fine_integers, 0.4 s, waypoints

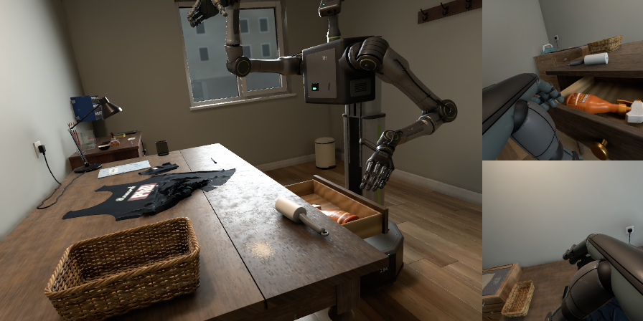R 696 76 1459, 23 73 -64, 96 -26 4, 114, tips 18 -13 147, 25 124 148, 5 125 149, -15 125 145, -33 123 122. L 256 448 739, 56 3 -83, -53 -75 -39, 99, tips 18 3 148, 25 -114 149, 5 -114 149, -15 -115 144, -32 -113 127. Camera 986 1306 1172, -27 -93 -26, -95 30 -12
69563,7557,145852,-19545,-15217,-9536,11420,1775,-1265,14698,2509,12407,14843,470,12464,14914,-1493,12507,14473,-3343,12295,12239,25609,44805,73856,-26250,9661,-7852,9942,1789,276,14791,2532,-11446,14923,501,-11445,14910,-1454,-11501,14445,-3241,-11254,12749

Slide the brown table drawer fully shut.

69627,7590,145813,-19540,-15218,-9553,11420,1774,-1264,14699,2510,12407,14843,469,12464,14914,-1494,12507,14473,-3344,12294,12240,23328,40783,67227,-29668,5625,-12020,9901,1795,295,14792,2529,-11457,14921,505,-11458,14911,-1450,-11515,14444,-3313,-11550,12610
